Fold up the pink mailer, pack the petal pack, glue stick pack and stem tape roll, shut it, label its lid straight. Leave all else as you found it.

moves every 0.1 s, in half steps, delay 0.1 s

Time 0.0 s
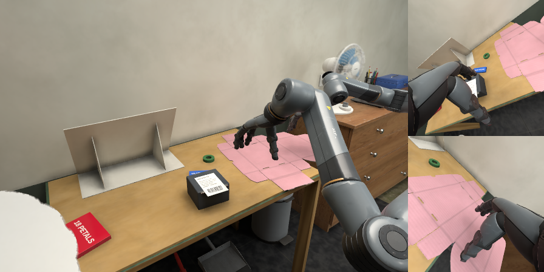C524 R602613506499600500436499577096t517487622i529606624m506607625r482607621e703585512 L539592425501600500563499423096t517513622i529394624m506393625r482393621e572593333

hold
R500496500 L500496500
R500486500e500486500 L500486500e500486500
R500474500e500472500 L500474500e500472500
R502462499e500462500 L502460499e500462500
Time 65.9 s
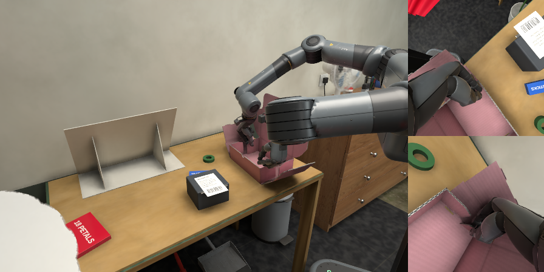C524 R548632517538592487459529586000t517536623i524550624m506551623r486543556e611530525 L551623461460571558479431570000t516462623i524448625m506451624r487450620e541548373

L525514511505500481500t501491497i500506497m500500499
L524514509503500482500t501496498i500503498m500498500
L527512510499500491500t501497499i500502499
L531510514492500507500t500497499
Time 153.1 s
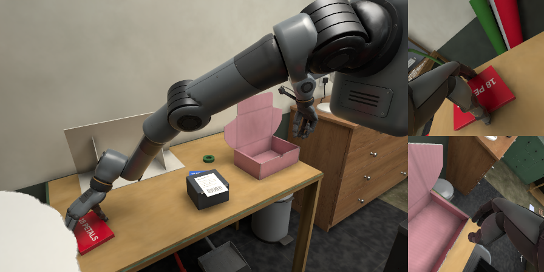C524 R591609489471594481579534551026t516526624i525568625m506568625r487541566e665519488 L404643401497600498570503571095t517511622i528400625m506399625r482398621e489543384

hold
hold
L501502497
hold
L500502500
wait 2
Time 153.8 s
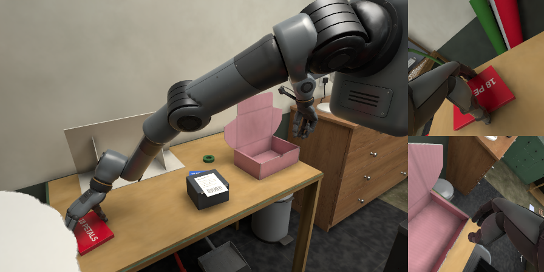C524 R591609489471594481579534551026t516526624i525568625m506568625r487541566e665519488 L404643401497600498570503571095t516511622i528400625m506399625r482398621e489543385

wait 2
Lt502483504
L500500500
L500498500499500498500
L500494500
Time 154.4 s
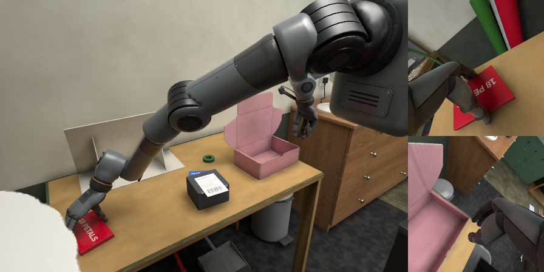C524 R591609489471594481579534551026t516526624i525568625m506568625r487541566e665519488 L404643401498600498570503571095t517511622i529399625m506399625r482398621e489543385

L500490500
L497484499
L498478501
L501470502
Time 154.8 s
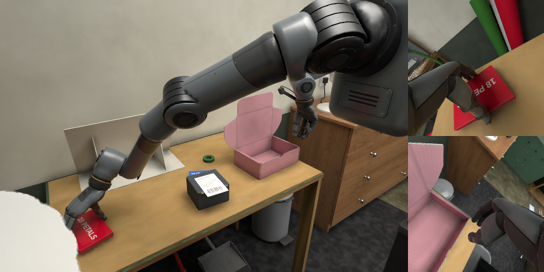C524 R591609489471594481579534551026t516526624i525568625m506568625r487541566e665519488 L404641401498600498570503571095t517511623i529399625m506399625r482398621e487540383

L500460500
L501450497e474440476
L500444500
L502462499
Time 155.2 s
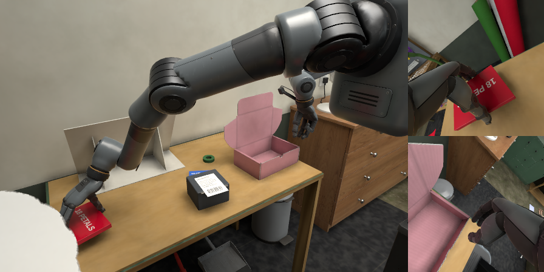C524 R591609489471594481579534551026t516526624i525568625m506568625r487541566e665518488 L404630401498600497570504571095t517511623i529399625m506399625r482398621e481527377

Lt500484503i500511502m500505500r499502500
L500498500
hold
Lt500483504i500510502r500503501
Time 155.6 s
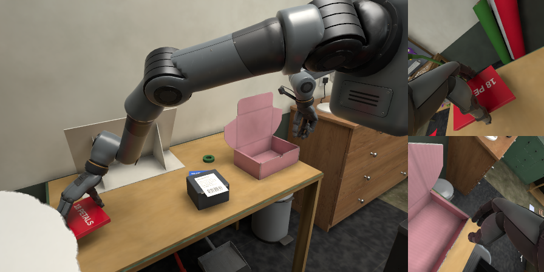C524 R591609489471594481579534551026t516526624i525568625m506568625r487541566e665518488 L404628401498600497570503571095t517511622i528400625m506399624r482398621e481525376

hold
R505496501 L524496514499508498500
R510492506 L568488537501520495500i500510502r499502500
R514488508 L598480554502534492500
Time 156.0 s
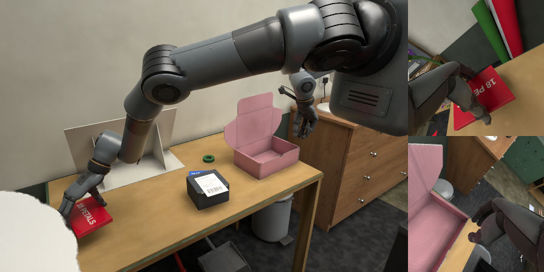C524 R592608489471594481579534551026t516526624i525568625m506568625r487541566e665518488 L408628403499600497573503568095t517511622i528400625m506399624r482398621e480524375

R516486507 L608476558503546489500
R516486507 L610478558505552488500e495450464
R514486508 L611482560505552488500t501483504i500510502r499503501e499458470
R514486508 L611484560503550489500e500470479
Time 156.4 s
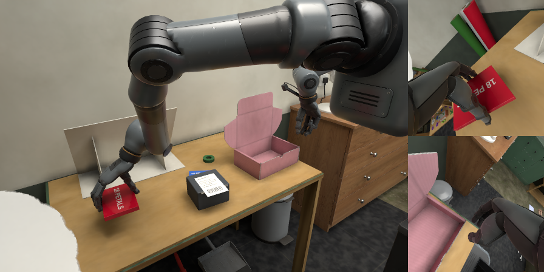C524 R595605491471594481579534551026t516526624i525568625m506568625r487541566e668516487 L431623415505600499592496540095t517511622i528400625m506399624r482398621e478512366

R514486508 L609484559502548492500
R514488508 L610486558504546495500
R514488508 L610486558504544495500i500510502r499502500
R514488508 L610486558504542495500
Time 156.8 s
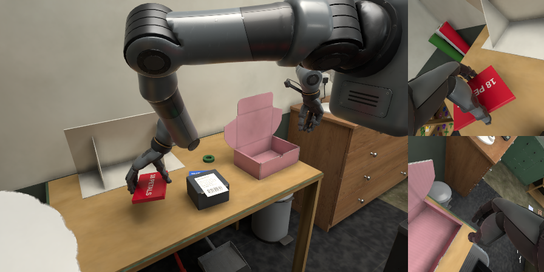C524 R598603493471594481579534551026t516526624i525568625m506568625r487541566e672514486 L455620427509600498599491505095t517511622i528400625m506399624r482398621e478508363

R514486508 L611486560503540498500e498502520
R514486508 L610490558502536499500i500510502r499503501e498510532
R517488509 L611488560503534501500e499514538
R516488507 L610488558503534501500e500516539
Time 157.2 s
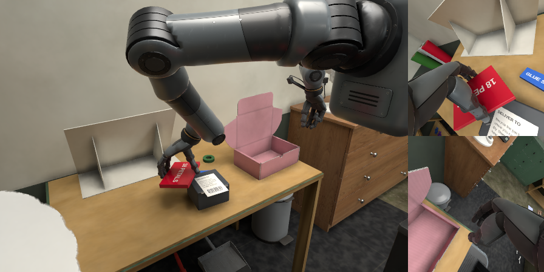C524 R602599495471594481579534551026t516526624i525568625m506568625r487541566e676511485 L482617441509600497596490474095t517511622i528400625m506399624r482398621e478510368

R514486508 L611488560504534500500i500510502r499502500e502520547
R514488508 L613490559503534501500e505528553
R514486508 L610490558504532502500i500510502r499502500e509530559
R514486508 L612490557504530502500i500510502r499503501e514528568
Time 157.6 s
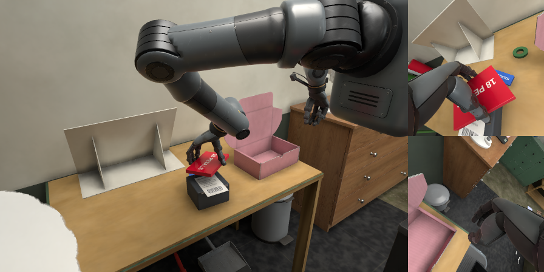C524 R605597496471594482579534552026t516526624i525568625m506568625r487541566e679508484 L506614453507600498586493450095t517511622i528400625m506399624r482398621e479515380

R514488508 L612490557504528502500i500510502r499503501e522530577
R514488508 L610488558503526505500i500510502r499503501e526526580
R514486508 L610490558503526505500i500510502r499502500e534528582
R515486510 L610490558505528504500i500510502r499502500e540524581
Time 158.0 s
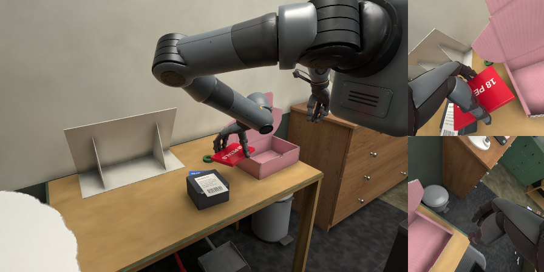C524 R608594498471594481579534552026t516526624i525568625m506568625r487541566e682506482 L530612466503600499575497434095t517511622i528400625m506399624r482398621e485521397

R514486508 L612490557502528503500i500510502r499502500
R516486507 L612488557502524503500i500510502r499503501
R516486507 L612490557502518503500i500510502r499503501e564524578
R516488507 L612490557504514502500i500510502r499503501e573518578
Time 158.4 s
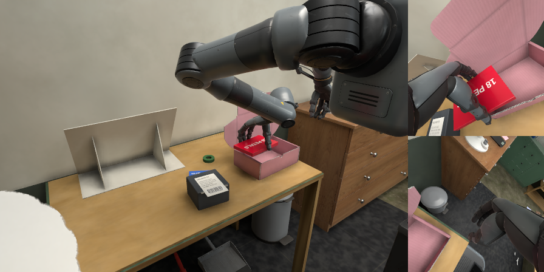C524 R611591500471594482579534552026t516526624i525568625m506568625r487541566e685504480 L554610478500600500562500421095t517511622i528400625m506399624r482398621e497526414

R514488508 L609490557502512503500i500510502r499502500e579516572
R510490506 L585490543501508502500i500510502r499502500e564514551
L543494521i500510502r499502500
R500498500 Li500510502m500505501r499503501
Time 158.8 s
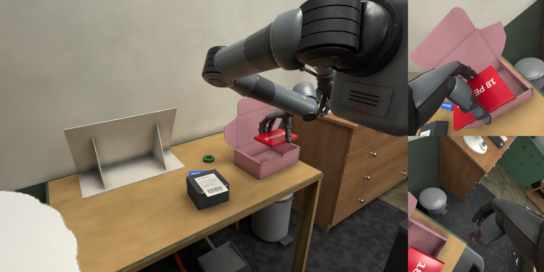C524 R613589501471594481579534552026t516526624i525568625m506568625r487541566e687502479 L572608486499600501557501418095t517511622i528400625m506399624r482398621e509529424

Li500510502r499503501
Li501510502r499503501
Li501510502r499502500
L498506504i501510502r499502500
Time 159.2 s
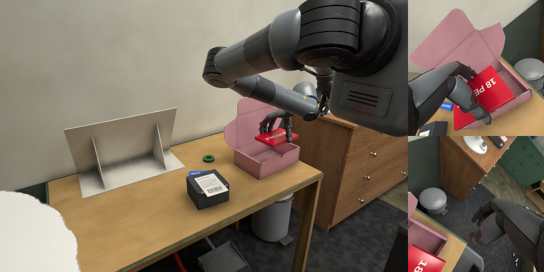C524 R613589501471594481579534552026t516526624i525568625m506568625r487541566e687502479 L571608486499600501557501418095t517511622i528400625m506399625r482398621e510529425

L477534525i501510502r499502500
L456564544500502500500i501510502r499503501
L461570537i501510502r499503501e512526497
L479562519i501510502r499503501e517524502
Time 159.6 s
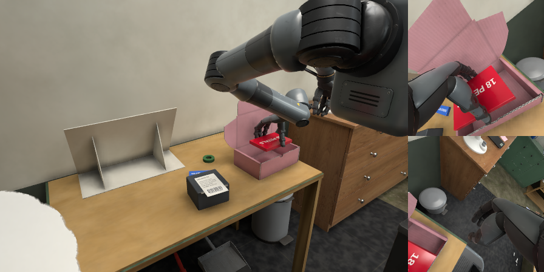C524 R613589501471594481579534552026t516526624i525568625m506568625r487541566e687502479 L565619493499600501556501417095t517511622i528400625m506399625r482398621e512533424

L494556506i501510502r499502500e519526501
L500556500i501510502r498502500e520530498
L500554500i501510502r498502500e521530497
L500554500i501510502r499503501e521530497
